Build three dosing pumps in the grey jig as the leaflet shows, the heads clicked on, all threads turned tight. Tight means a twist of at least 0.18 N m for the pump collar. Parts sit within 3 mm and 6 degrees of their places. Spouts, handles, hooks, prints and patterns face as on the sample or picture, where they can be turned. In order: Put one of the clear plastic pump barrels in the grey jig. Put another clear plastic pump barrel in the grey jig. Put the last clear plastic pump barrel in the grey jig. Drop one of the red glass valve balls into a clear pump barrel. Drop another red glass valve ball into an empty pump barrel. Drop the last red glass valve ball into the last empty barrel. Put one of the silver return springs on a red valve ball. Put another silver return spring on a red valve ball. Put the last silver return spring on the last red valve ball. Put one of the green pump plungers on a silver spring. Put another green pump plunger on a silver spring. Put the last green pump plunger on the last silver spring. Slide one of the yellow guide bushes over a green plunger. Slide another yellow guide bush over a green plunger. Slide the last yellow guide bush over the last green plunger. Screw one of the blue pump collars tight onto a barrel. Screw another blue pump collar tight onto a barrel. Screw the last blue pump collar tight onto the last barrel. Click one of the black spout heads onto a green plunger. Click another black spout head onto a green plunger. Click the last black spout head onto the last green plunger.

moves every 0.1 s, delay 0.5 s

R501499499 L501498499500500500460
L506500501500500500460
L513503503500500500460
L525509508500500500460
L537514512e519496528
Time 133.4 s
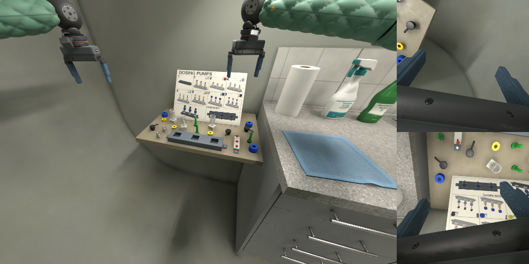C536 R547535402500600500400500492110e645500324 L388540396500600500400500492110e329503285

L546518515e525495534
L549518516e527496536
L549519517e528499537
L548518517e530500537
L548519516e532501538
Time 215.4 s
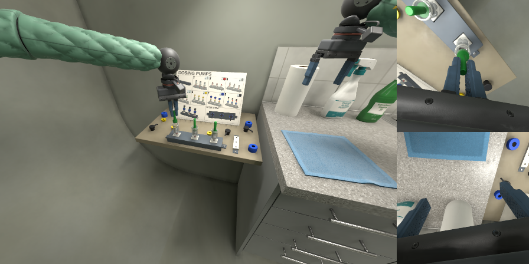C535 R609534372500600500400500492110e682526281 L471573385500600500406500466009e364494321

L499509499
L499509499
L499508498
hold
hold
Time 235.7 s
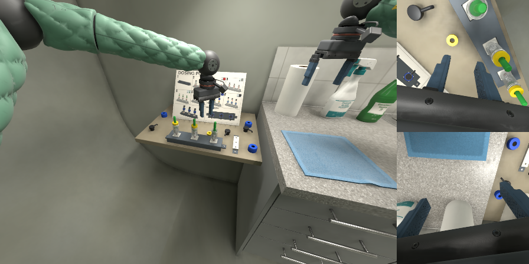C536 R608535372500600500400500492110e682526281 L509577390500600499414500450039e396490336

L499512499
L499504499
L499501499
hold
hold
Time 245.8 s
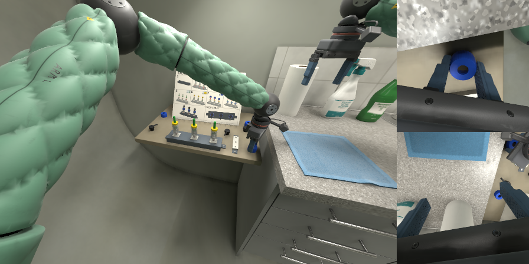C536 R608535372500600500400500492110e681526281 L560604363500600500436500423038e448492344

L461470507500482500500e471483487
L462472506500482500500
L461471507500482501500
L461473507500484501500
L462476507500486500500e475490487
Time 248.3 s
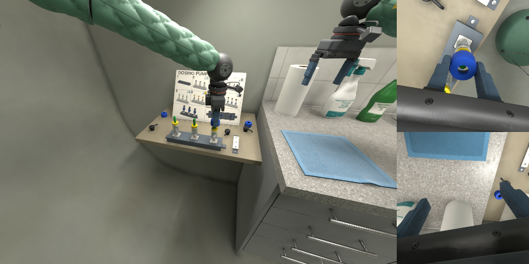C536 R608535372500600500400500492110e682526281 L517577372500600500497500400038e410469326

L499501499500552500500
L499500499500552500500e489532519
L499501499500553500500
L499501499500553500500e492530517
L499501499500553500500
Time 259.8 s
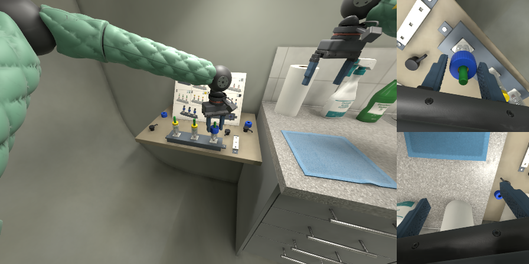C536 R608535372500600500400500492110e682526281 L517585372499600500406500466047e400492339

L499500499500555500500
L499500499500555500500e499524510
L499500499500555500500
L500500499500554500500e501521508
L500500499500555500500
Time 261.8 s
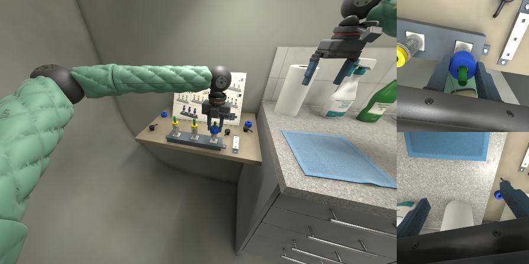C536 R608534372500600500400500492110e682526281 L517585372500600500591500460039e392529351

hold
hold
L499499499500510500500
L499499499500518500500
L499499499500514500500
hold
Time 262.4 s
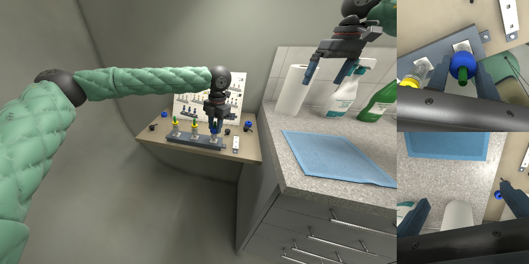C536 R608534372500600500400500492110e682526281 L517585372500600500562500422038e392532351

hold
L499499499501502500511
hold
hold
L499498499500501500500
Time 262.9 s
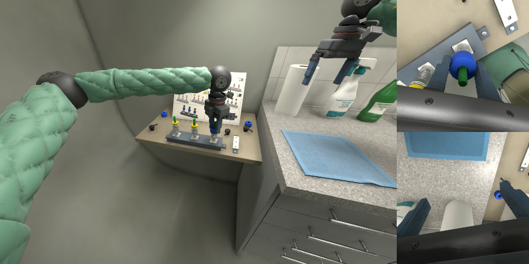C536 R608534372500600500400500492110e682526281 L517585372500600500549500413037e392533351

L500497499
L500490499
L499482498
L499474498e504487499
L500470500500499500500
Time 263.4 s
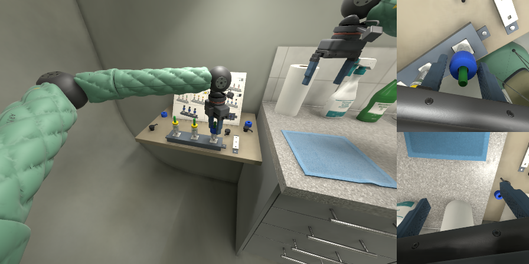C536 R608534372500600500400500492110e682526281 L517585372500600500548500412048e392533351

L507476505500493500500
L515488511500485500506
L524502518500473500500e531498509
L531510524500461500500e537498510
L532512524501456500500e540500510
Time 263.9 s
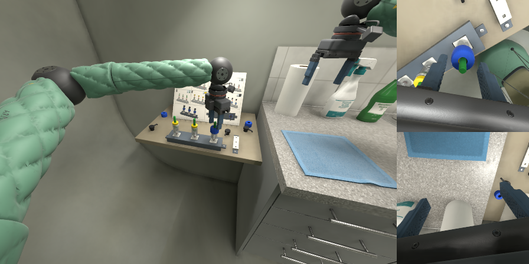C536 R608534372500600500400500492110e682526281 L517577372500600500547500412048e392530351

L531512523501454500500e538499508
L528511522501453499500e537500507
L526510520501453499500e536500506
L526510520501454500500
L526509520501454500500
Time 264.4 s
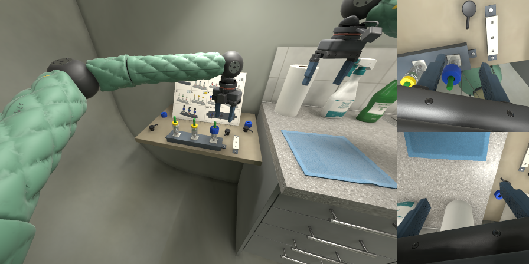C536 R608535372500600500400500492110e682526281 L529576382499600499583500444054e404525353

L525510519501454500500e537504504
L525510519501453500500e538501502
L527510520501453499500e541504502
L529511521501453499500e544509502
L530512523501454500500e548511501
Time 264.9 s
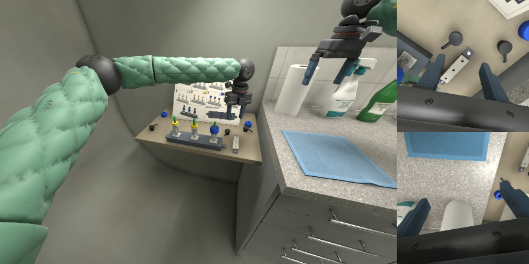C536 R608534372500600500400500492110e682526281 L544582394499600500596501528054e422523356

L530512523501456500500e550513500
L527513520500464500500e546515498
L522513516500473499500e540516498
L512510510501484499500e526514499
L505508504501491500500
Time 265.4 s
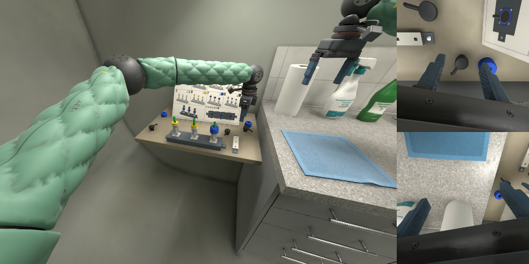C536 R608534371500600500400500492110e681526281 L559589406500600500539500592054e440523357

L501503501501496500500
L500500499
hold
hold
L499504499
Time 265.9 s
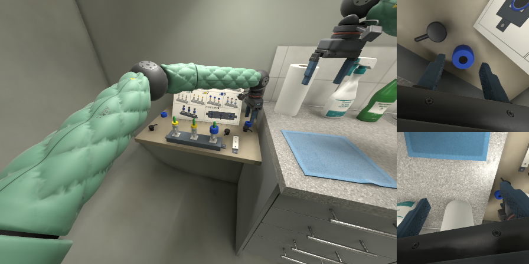C536 R608534371500600500400500492110e681526281 L571596415500600500488500599054e458527356

L500509499
L500513499
L499514499
L499511498
L499506498500500500478
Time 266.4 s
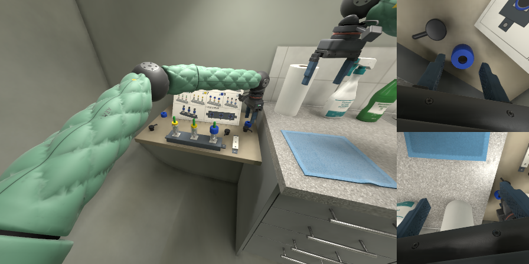C536 R608534371500600500400500492110e681526281 L571598415500600500486500599054e459528356

L499502499
L499501499
hold
hold
L499500499500500499493
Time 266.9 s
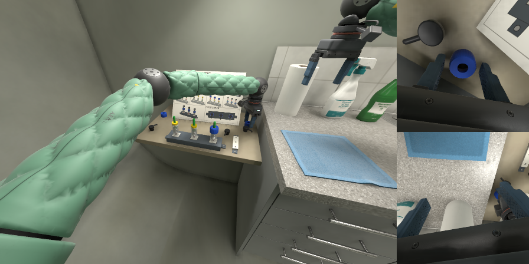C536 R608535371500600500400500492110e681526281 L572605415500600500486500599054e459532357

hold
L499500499500500500504
hold
hold
L499491499
L498482498e507496498
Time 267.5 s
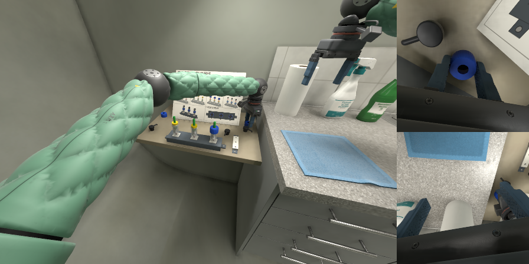C536 R608535371500600500400500492110e681526281 L572605415500600500486500599038e459533357

L496469497e506488497
L494460496e503487497
L491457495e499486497
L487461494e495485497
L483464492e491487498
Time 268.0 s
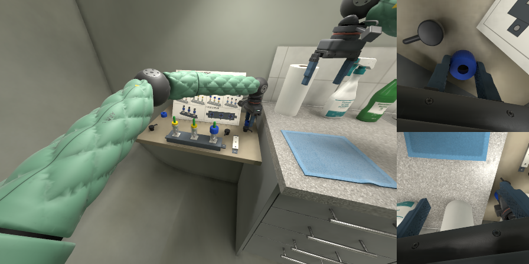C536 R608535372500600500400500492110e681526281 L572603415500600500486500599038e459532357

L479467490e485488498
L475473487e480488498
L471475486500498500500e476488498
L467479484500487500500e472488497
L463482482500475500500e468486495
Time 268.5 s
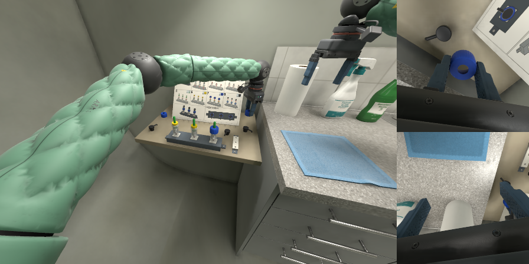C536 R608535371500600500400500492110e681526281 L567584413500600500486500599038e454521355

L462487482499465500500e469485494
L463490482499457500500e471483492
L465494483499453500500e474482490
L468496484500453500500e477484490
L470497485500453500500e480484490
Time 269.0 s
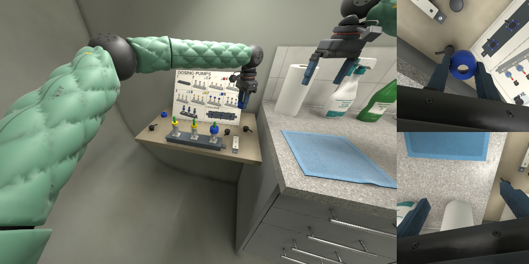C536 R608534371500600500400500492110e681526281 L552571406500600501472499596038e438510353

L469497486500452500500e481482488
L470497486500453500500e483482487
L471498485499453500500e485482486
L471498485499453500500e486481485
L471498486500453500500e486481484
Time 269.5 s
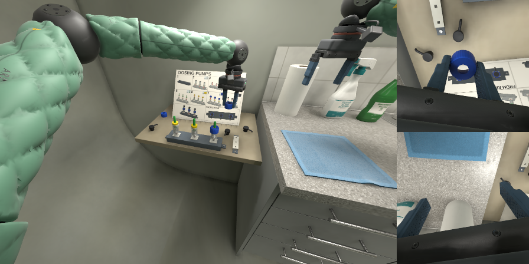C536 R608534372500600500400500492110e682526281 L534568397500600501411500545038e419498347

L470498486500453500500e486480483
L469498485500454500500e487479482
L466498484500454500500e486478479
L466499484500457500500e487480479
L469501485500463500500e489485482
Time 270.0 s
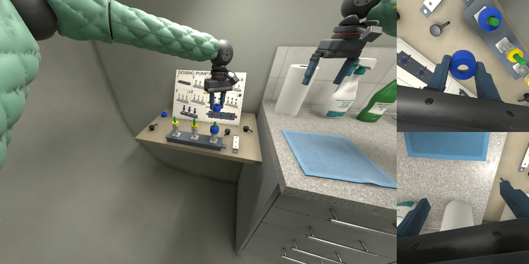C536 R608534372500600500400500492110e682526281 L518567390500600500409500458038e407485337

L472502486500470500500e490489485
L481505490500481500500e495495493
L490506495500490500500
L496504498500495500500
hold
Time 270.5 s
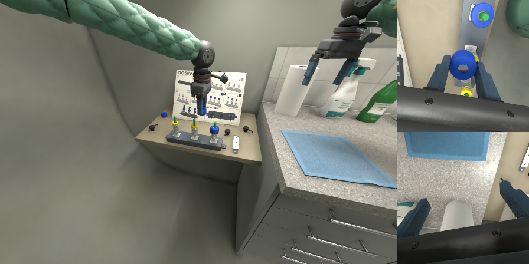C536 R608535372500600500400500492110e682526281 L501567382500600500471500404038e397472324

L499498499
hold
hold
L499500499
L499503499
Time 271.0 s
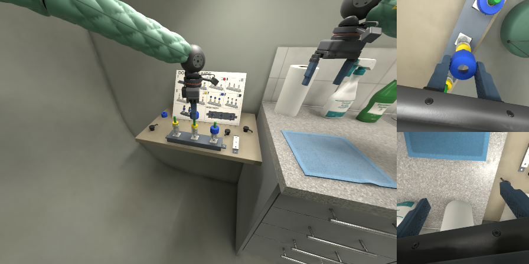C536 R609535372500600500400500492110e682526281 L494570379500600500497500400038e393467318

L499507498
L499509498
L499511499
L499513499
L499513499
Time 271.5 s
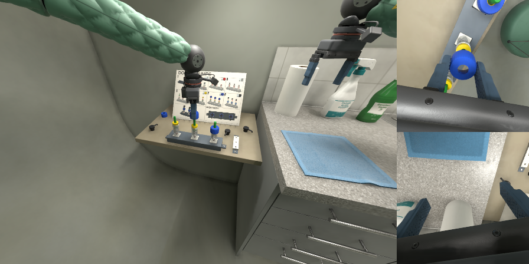C535 R608535372500600500400500492110e682526281 L494570379500600500497500400038e393467318

L500512499500500500500e509506510
L500510499
L499507498500504500500
L499504498500522500500
L499501499500542500500e489527517
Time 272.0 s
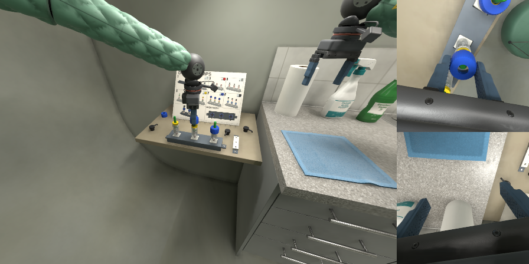C536 R608535372500600500400500492110e682526281 L494577379500600500497500400038e393469320

L498500500500551500500
L499501499500552500500e488530517
L500501499500552500500
L500500499500552500500e492528515
L499501499500552500500
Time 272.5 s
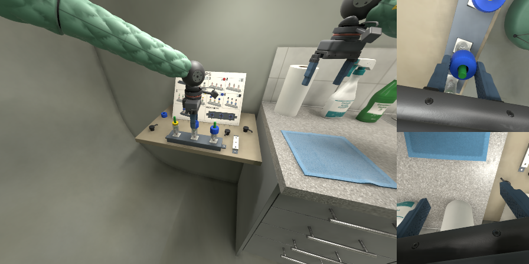C535 R608535372500600500400500492110e682526281 L494582379500600500474500403038e392473323

L499501499500553500500e493527513
L499501499500552500500
L500499499500553500500e496524512
L500499499500553500500
L500499498500552500500e497522510
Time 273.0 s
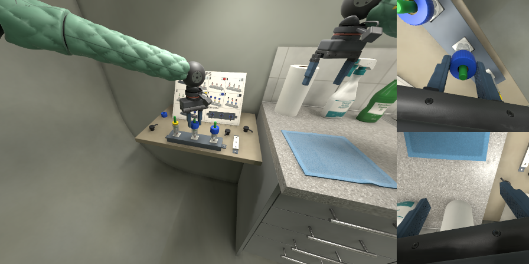C536 R609534372500600500400500492110e682526281 L494583379500600500405500469038e384487329

L499499498500552499500e497521509
L499499499500554500500
L499499499500554500500e499522509
L499500499500553500500
L499499499500553500500e500519508
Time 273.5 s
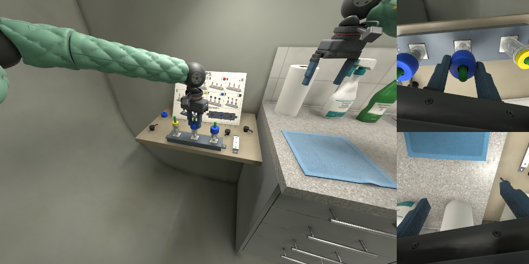C536 R609534372500600500400500492110e682526281 L494583379499600500422500562038e379499334

L499499499500553500500
L499499499500552500500e500517507
L499499499500553500500
L499499499500554500500e500517506
L499499499501553500500
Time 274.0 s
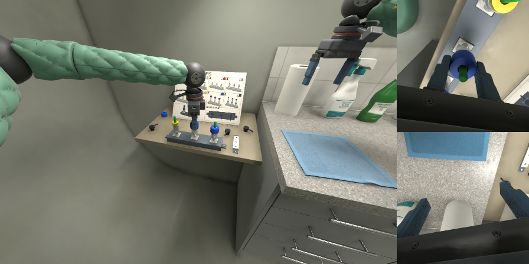C536 R609534372500600500400500492110e682526281 L494583379500600500510500599038e376509337

L499499499501552500500e501516506
L499499499500554500500
L499499499500553500500e501515505
L499499499500552500500
L499499499500553500500e502514505
